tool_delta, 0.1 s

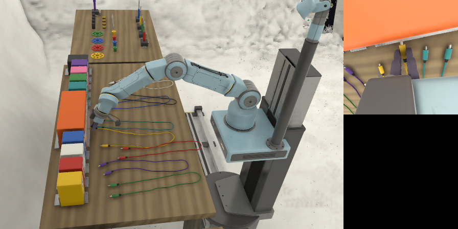R -299 1084 1241, -42 90 -7, -16 0 99, 11. Base. Camera 1138, 4 62 79, 100 -7 0

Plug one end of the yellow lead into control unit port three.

R508499505500500500489
